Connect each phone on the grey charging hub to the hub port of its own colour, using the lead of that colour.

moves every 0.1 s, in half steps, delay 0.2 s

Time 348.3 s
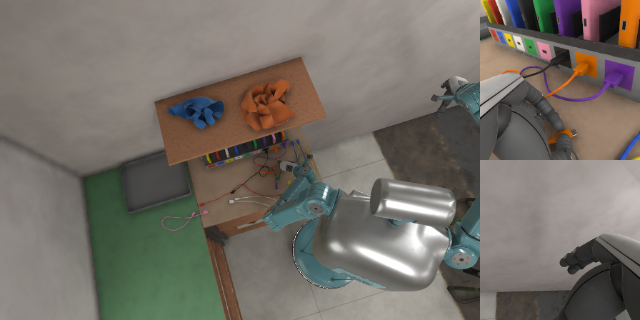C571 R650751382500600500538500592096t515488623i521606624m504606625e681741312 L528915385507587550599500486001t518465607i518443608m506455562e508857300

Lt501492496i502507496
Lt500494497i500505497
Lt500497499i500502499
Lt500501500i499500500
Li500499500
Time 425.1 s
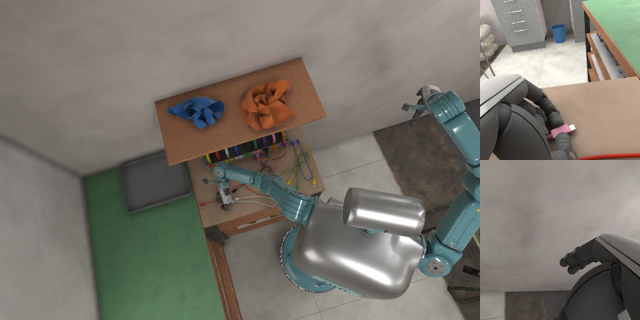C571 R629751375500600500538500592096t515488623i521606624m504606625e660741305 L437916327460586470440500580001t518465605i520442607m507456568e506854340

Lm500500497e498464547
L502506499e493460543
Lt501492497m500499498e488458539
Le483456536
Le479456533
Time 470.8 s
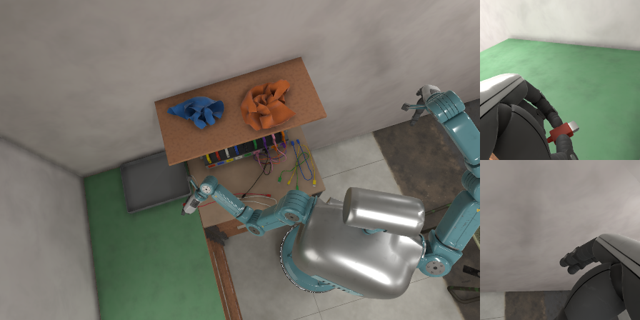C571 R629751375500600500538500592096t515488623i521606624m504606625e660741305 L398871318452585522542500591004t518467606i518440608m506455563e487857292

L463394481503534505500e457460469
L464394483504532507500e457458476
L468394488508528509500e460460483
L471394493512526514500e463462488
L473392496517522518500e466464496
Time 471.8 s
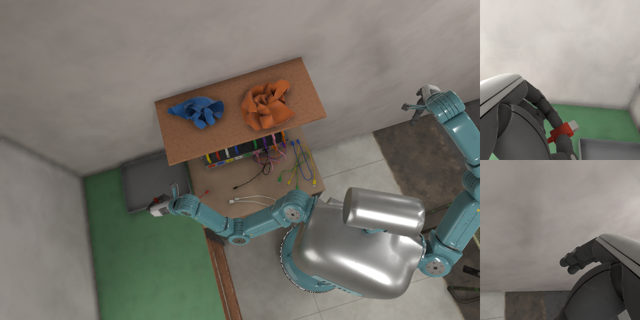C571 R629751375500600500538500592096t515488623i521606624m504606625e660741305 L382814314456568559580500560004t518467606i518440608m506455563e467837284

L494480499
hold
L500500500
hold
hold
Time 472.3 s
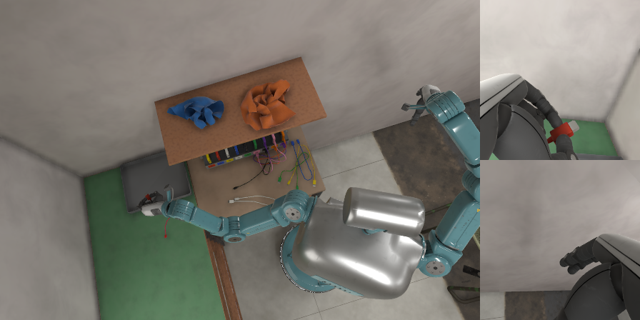C571 R629751375500600500538500592096t515488623i521606624m504606625e660741305 L380805315457562566583500555004t518467606i518440608m506455563e465834285

hold
hold
hold
hold
hold
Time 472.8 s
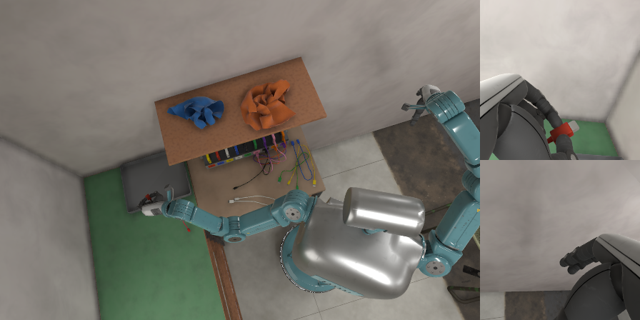C571 R629751375500600500538500592096t515488623i521606624m504606625e660741305 L380806315456562565583500555004t518467606i518440608m506455563e465834285

hold
hold
hold
hold
L511518509497506499500
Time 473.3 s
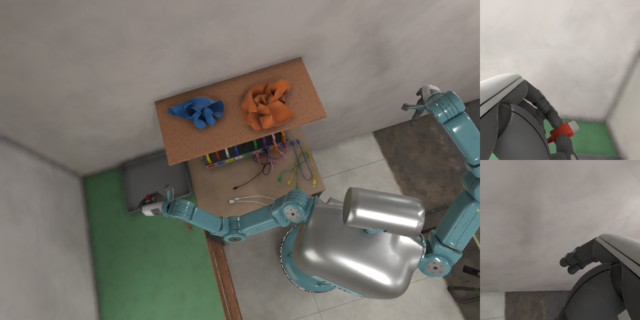C571 R629751375500600500538500592096t515488623i521606624m504606625e660741305 L380806315456562565583500555004t518467606i518440608m506455563e465834285

L525538519493514497500
L538562532491522494500
L548580540487526492500
L552590542486526493500
L552592542486524493500
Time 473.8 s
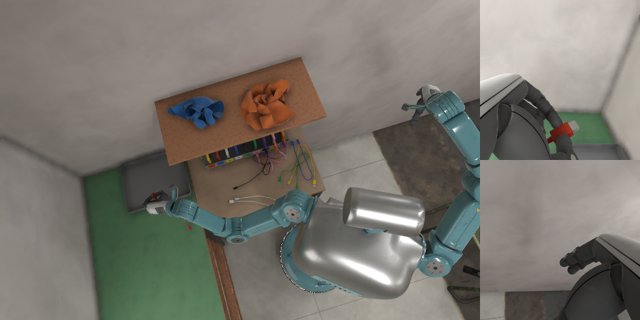C571 R629751375500600500538500592096t515488623i521606624m504606625e660741305 L387815320466566567589500546004t518467606i518440608m506455563e471841284

L552594542483518492500t501496498i501505497
L550594539481512493500t501497499i501504498e545538489
L549596537481508493500e547534490
L549596537483506492500
L550594539483506492500
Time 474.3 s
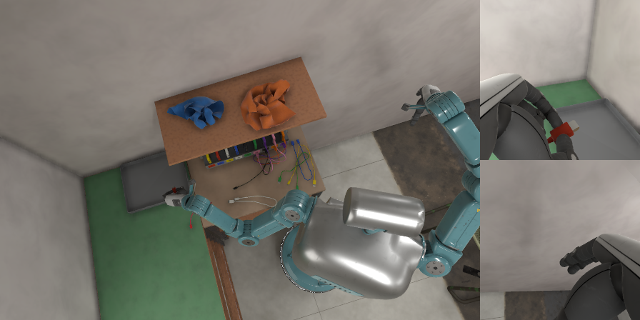C571 R629751375500600500538500592096t515488623i521606624m504606625e660741305 L399838329479577561595501532004t518467606i518440608m506455563e481850282

L549596537482506495500t500497499
L549594534483506497500
L549592530486506497500
L549590527491504497500
L550590524492502498500e558522500
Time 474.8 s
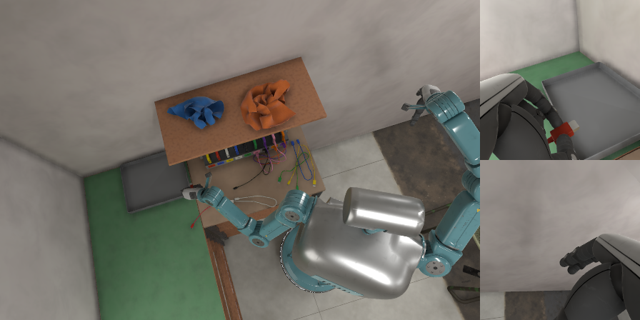C571 R629751375500600500538500592096t515488623i521606624m504606625e660741305 L414866339487587548597501526004t518467606i518440608m506455563e497860283

L552590523493502500500e558520500
L550590524493502500500
L548588525494502499500
L546584529494502499500e537508504
L530572540494502499500e509502506
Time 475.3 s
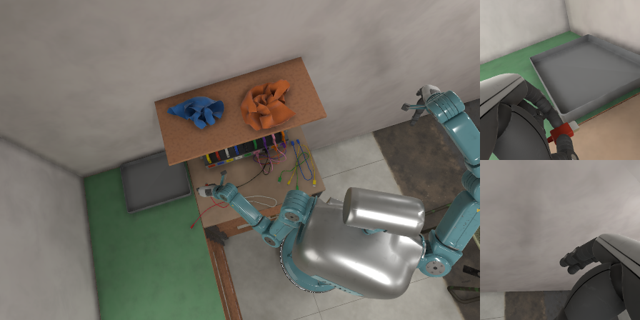C571 R629751375500600500538500592096t515488623i521606624m504606625e660741305 L426887345488590542597502524004t518467606i518440608m506455563e509865284

L510558554496502501500e490504528
L492544570
L481534580
L477524578t500496499
L479520565t500495498i500505497
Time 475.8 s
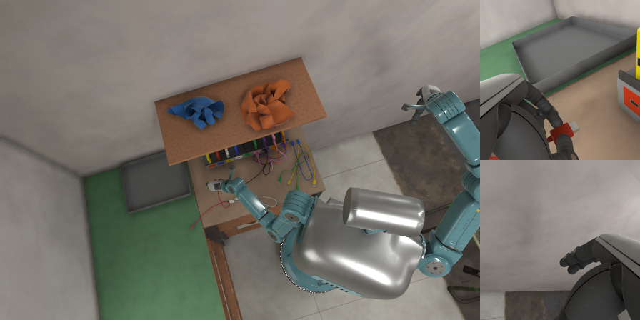C571 R629751375500600500538500592096t515488623i521606624m504606625e660741305 L431906359489592539598502522004t518467606i518440608m506455563e510867295

L485512546i501506497
L492504527498500501500t501494497
Lt501495498m500499499
Lt500497499i500503498
L500500500
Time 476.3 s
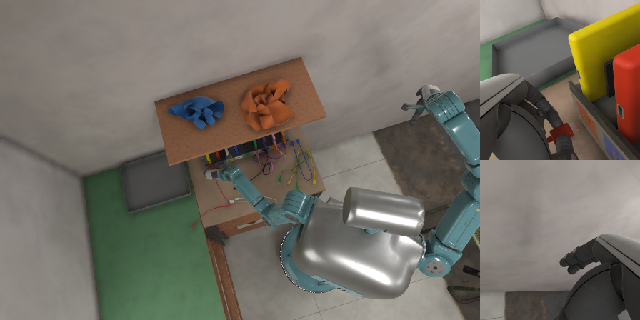C571 R629751375500600500538500592096t515488623i521606624m504606625e660741305 L427909372489592538598503522003t518467606i518440608m506455563e506866305

Lm500500501
hold
hold
hold
hold
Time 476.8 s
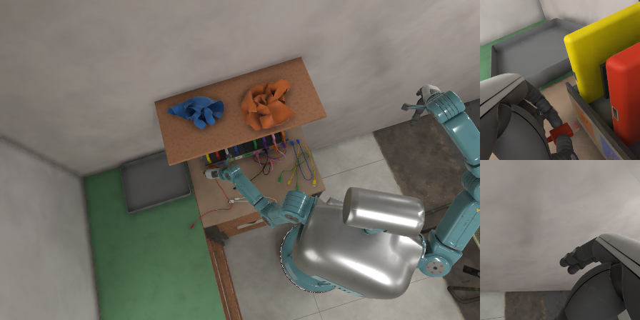C571 R629751375500600500538500592096t515488623i521606624m504606625e660741305 L427909373489592538598503522004t518467606i518440607m506455563e506866305

hold
hold
hold
hold
hold
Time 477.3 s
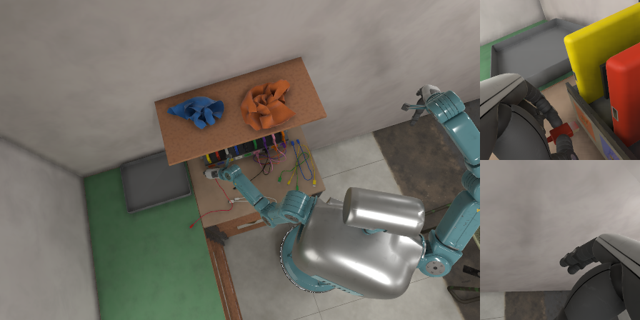C571 R629751375500600500538500592096t515488623i521606624m504606625e660741305 L427909373489592538598503522004t518467606i518440607m506455564e506866305

hold
hold
hold
hold
hold
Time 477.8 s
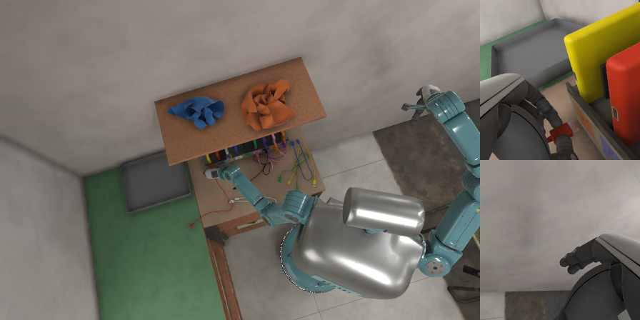C571 R629751375500600500538500592096t515488623i521606624m504606625e660741305 L427909372489592538598503522004t518467606i518440607m506455564e506866305

hold
L499500503507502500500
L498500508514502500500
L497500507514502500500
L497500507510500501500
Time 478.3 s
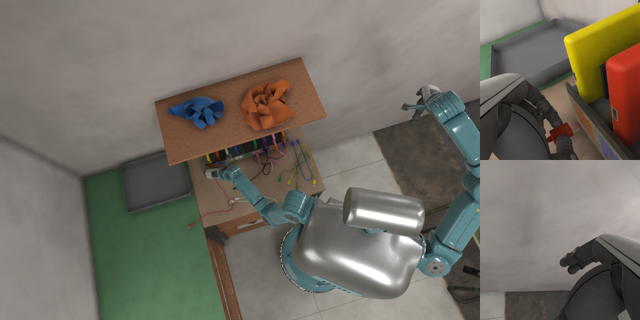C571 R629751375500600500538500592096t515488623i521606624m504606625e660741305 L427909373489591541598502521004t518467606i518440607m506455564e506866304

L499500506506500501500
L500500507
L499500506
L497500507
hold
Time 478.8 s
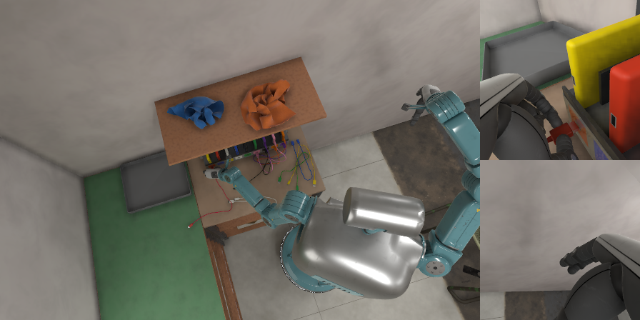C571 R629751375500600500538500592096t515488623i521606624m504606625e660741305 L427909375489588547598501521004t518467606i518440607m506455564e507866304

Lt501497499
Lt501496498i501505498
Lt501495498i501506498m500500499
Lt501494498i501506497
Li501507496
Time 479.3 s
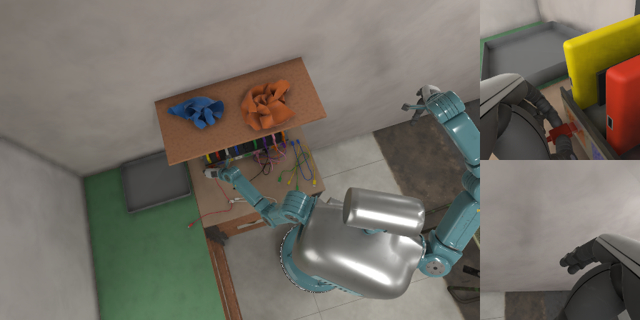C571 R629751375500600500538500592096t515488623i521606624m504606625e660741305 L427909375489588547598501521004t517467606i518440607m506455564e506866305

Lt502492497i502508496
hold
hold
Li501509496
hold
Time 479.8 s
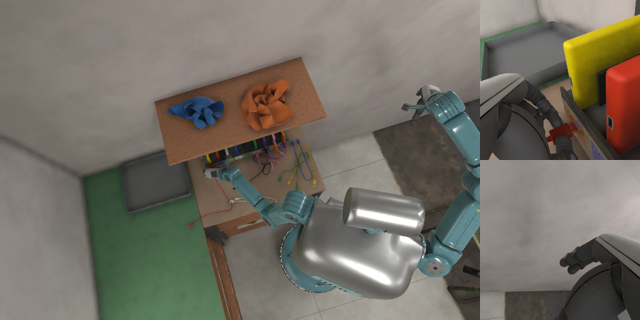C571 R629751375500600500538500592096t515488623i521606624m504606625e660741305 L427909375489588547598501521004t518466606i519440607m506455563e506866305

hold
hold
hold
hold
hold
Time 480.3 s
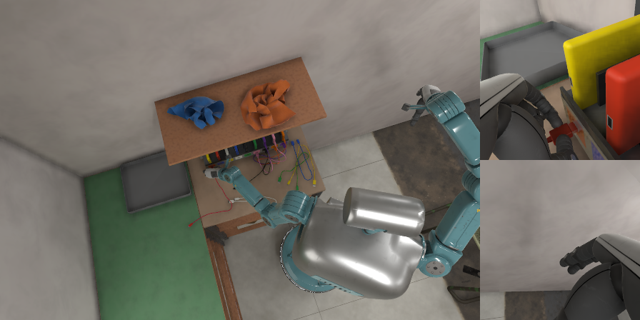C571 R629751375500600500538500592096t515488623i521606624m504606625e660741305 L427909375489588547598501521004t518467606i518440608m506455563e507866305

L499498506
Lt502487493i503512493m500500501
L499498510500498500500t502483491i503516490
L499498513501494502500
L502498513503490498500t503483491i501517489
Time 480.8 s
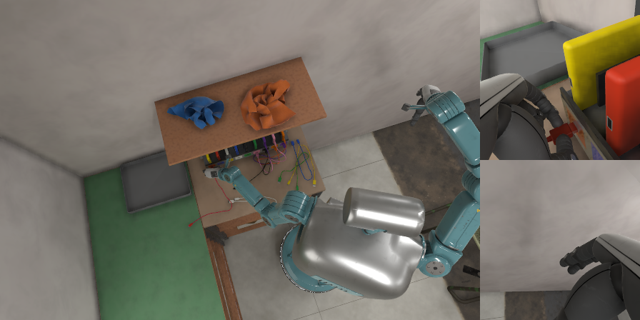C571 R629751375500600500538500592096t515488623i521606624m504606625e660741305 L426909375489588547598501521003t518466606i520440608m506455563e506866305

L503498512504490495500m500500499
L501498512499504503500
L498500508496518512500
L498500508497512507500
L501500509501498497500
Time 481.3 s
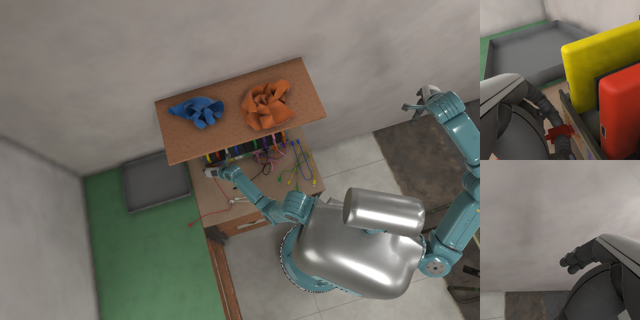C571 R629751375500600500538500592096t515488623i521606624m504606625e660741305 L426909376487587547597502524003t516466606i519440608m506455563e507866307

L501500509502494496500
hold
hold
L499500510508500497500
L501502512514496496500
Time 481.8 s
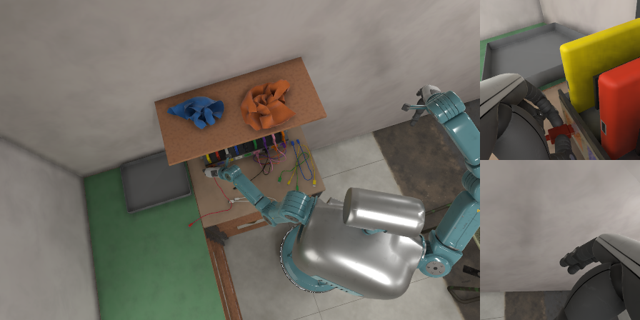C571 R629751375500600500538500592096t515488623i521606624m504606625e660741305 L426909376487587547597502523003t517466606i519440608m506455563e507866306

L502502513508486504500
L504500514501480512500
L504498514500490507500
L501498512502504499500
L499498513502508496500t506484492
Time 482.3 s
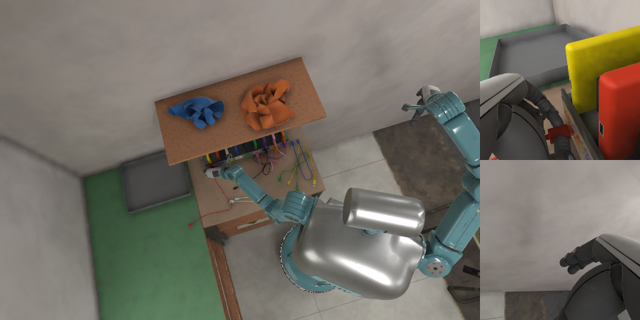C571 R629751375500600500538500592096t515488623i521606624m504606625e660741305 L426909377480585549594504533003t516465606i519440608m506455563e511867309

hold
hold
hold
hold
L499500510t503491496i502510495
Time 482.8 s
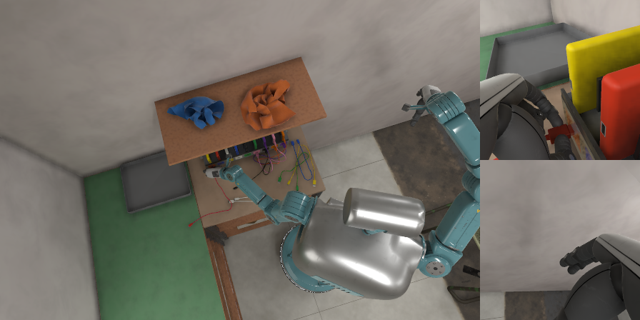C571 R629751375500600500538500592096t515488623i521606624m504606625e660741305 L426909377483585550595502530003t516466606i519440608m506455563e511867308

L500500507t500499500i500501500
L502502506t500501500i500499500
L502502503t500502501i499498500
L502502496497502499500t500503501i499498500
L504502488496502498500t500503500i500499500
L505504479495500496500t500501500i500499500
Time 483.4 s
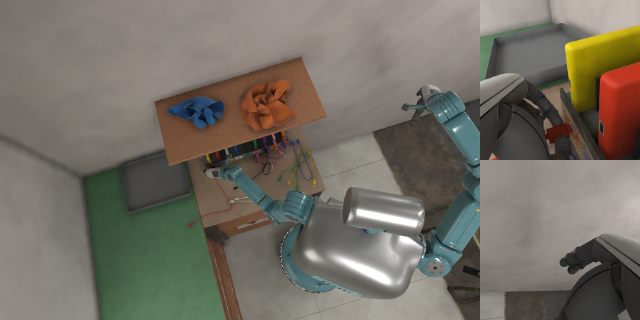C571 R629751375500600500538500592096t515488623i521606624m504606625e660741305 L427909377483585551596502529006t516467606i518437609m506455563e511867308

L505504475495500496500e498500479
L505504475495500496500e497500478
L504502481496500498500t501498500i500504499m500502512
L502502489497500499500t501495500i500506499
hold
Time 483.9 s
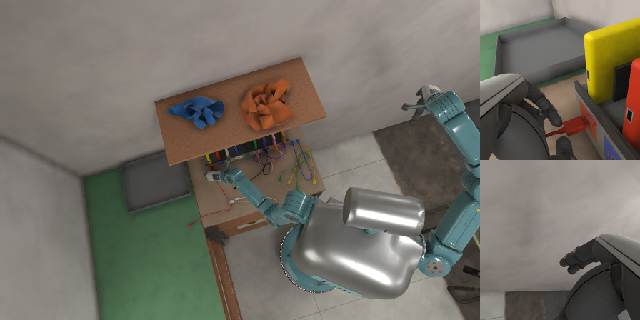C571 R629751375500600500538500592096t515488623i521606624m504606625e660741305 L428910371486587547596500529007t516468606i518437609m506455563e510867304

L499500503i501505500
Li500505500
L498500504i500505500
L498500504t500499500i500505500
L499498506t500498500i500503500
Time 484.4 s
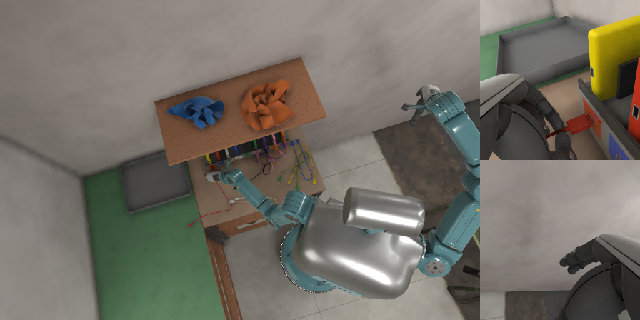C571 R629751375500600500538500592096t515488623i521606624m504606625e660741305 L428910371486587547596500529000t517463606i519445608m506457574e511867303

L499498510t500501500i500501499
L497498514t501496498i501506497m500500499
L497500514t502491495i502510494m500500497
L497496517500498500500t503488493i503513492
L497494521m500500497
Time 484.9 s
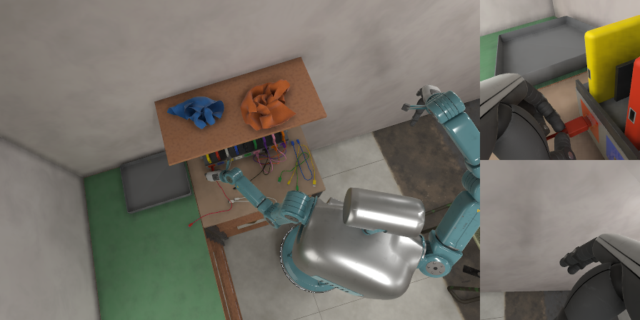C571 R629751375500600500538500592096t515488623i521606624m504606625e660741305 L427910371486588546596500529000t517463606i519447608m506457574e510867304

L498494526501498502500t502489494m500500497
L498494526503498501500i502511494m500500497
L497494524m500500497
L496494527501498502500m500500497
L496492529501498502500
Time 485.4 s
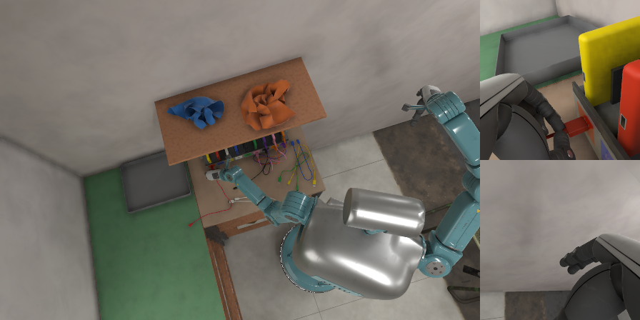C571 R629751375500600500538500592096t515488623i521606624m504606625e660741305 L427910373485588545595500532000t517462605i519448607m506457569e510867307

L495492532m500500497
L495492532504500502500
hold
Lm500499498
hold
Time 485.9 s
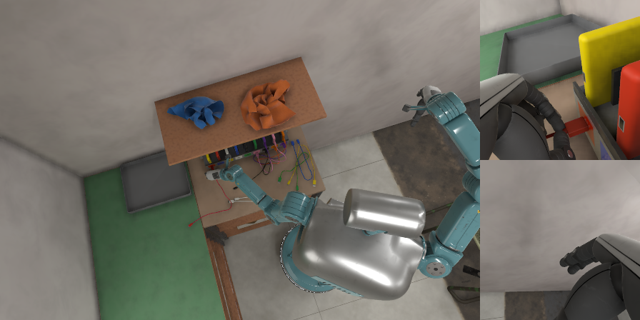C571 R629751374500600500538500592096t515488623i521606624m504606625e660741305 L427910373483588545594500535000t517462605i520448607m507457565e510867309

hold
L497494524503508501500t502491496i502509495
L497496517503512501500t501498498i500501498m500501504
L500498507501510502500t501506501i499491501m500501506
L502498499t501509502i499488501m500501510
L503492493t500509503i498488502
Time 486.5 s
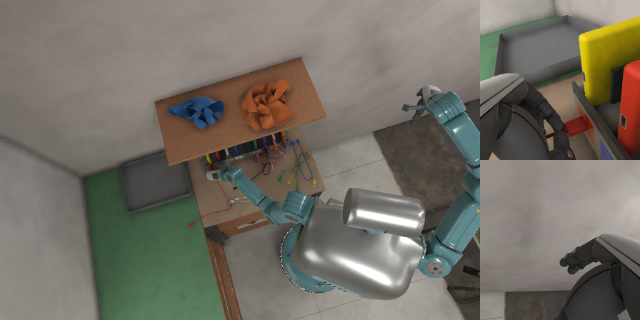C571 R629751375500600500538500592096t515488623i521606624m504606625e660741305 L427910373485587546595500530000t517462605i519447606m507456565e510867307

L504484488t500507501i498491501
L507470481t500502500i499498500
L507456478500502500500i500501500
L505436479t500499500
L506422484498502501500e490498478
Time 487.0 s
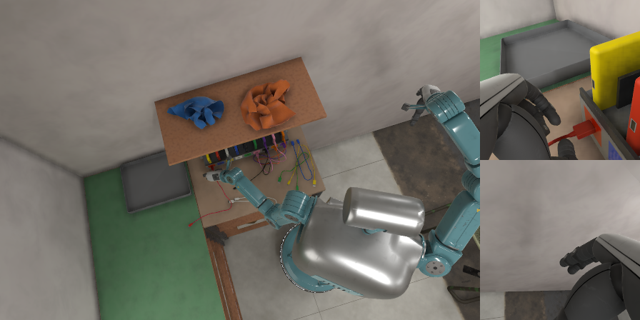C571 R629751375500600500538500592096t515488623i521606624m504606625e660741305 L429904369486587547596500529010t517471607i517434608m507457574e511867302

L518424491499504503500
L535438498499504503500t500498500i500503500
L564462510498504501500t500499499i500502499
L589484522498504501500t500495498i501506498m500499498
L601496529499504503500t500499500i500501500m500499501e554506490
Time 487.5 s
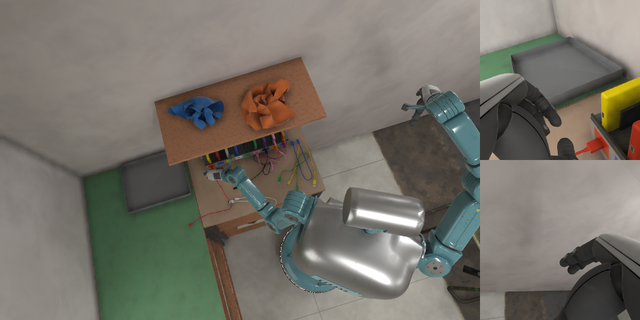C571 R629751375500600500538500592096t515488623i521606624m504606625e660741305 L436887368485587547597502526007t517470607i518437608m507457574e513868299

L604500529t501497499i501504499m500500499e529502471
L603502527501504502500t500501501i500499501m500500502e504498463
L605502528501506502500e493496468
L607500530t500501501e484496480
L607500530498504501500e476496492
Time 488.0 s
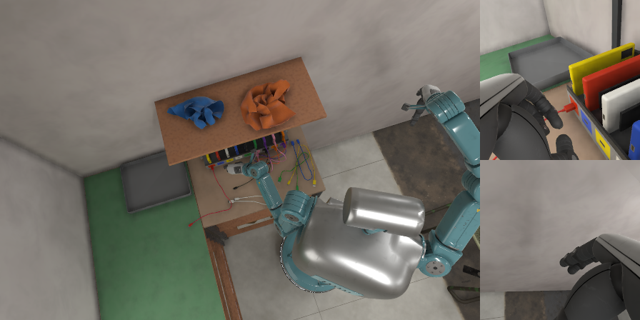C571 R629751375500600500538500592096t515488623i521606624m504606625e660741305 L463887375485587547597505523005t518468606i518439608m507457574e520868292

L604502529498504501500e470498506
L604502529498506501500e469498518
L604502529e487502531
L604500529500504500500e519506535
L604500529501504502500e544508538
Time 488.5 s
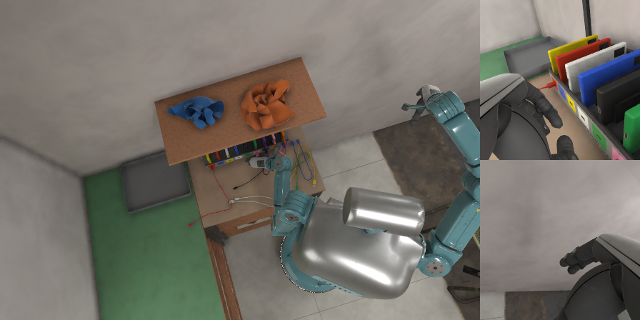C571 R629751375500600500538500592096t515488623i521606624m504606625e660741305 L488886382484587547598507519005t518468607i518438608m507456575e515868293

L605500528499504503500e556506537
L605502528498504501500e559502538
R500500500 L605500531498506501500e556498540
L605500531499506503500e537496548
L605500528501506502500e532494551
